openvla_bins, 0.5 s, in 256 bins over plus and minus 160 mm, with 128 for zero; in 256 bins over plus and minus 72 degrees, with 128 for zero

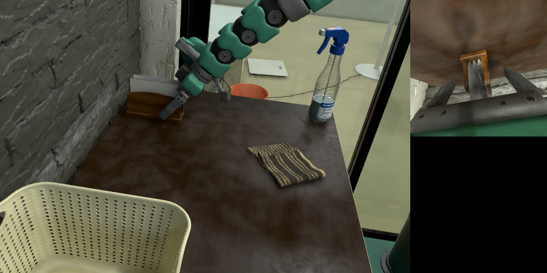R -94 -89 1059, -67 56 49, -16 54 -83, 110. Camera 1284, 8 -83 -55

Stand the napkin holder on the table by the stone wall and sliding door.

157 105 107 128 128 128 254
